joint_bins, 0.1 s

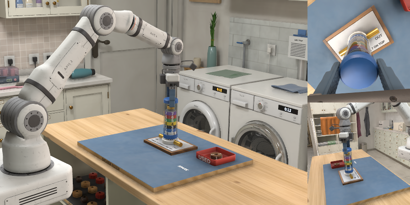R joints 0 40 74 0 66 -143, 700 0 204, -1 0 -100, -60 -80 0, 57. Torso joints 575. Camera -637 -1317 683, 66 70 -25, 73 -69 1

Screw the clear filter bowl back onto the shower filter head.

128 128 128 128 128 148 108 128
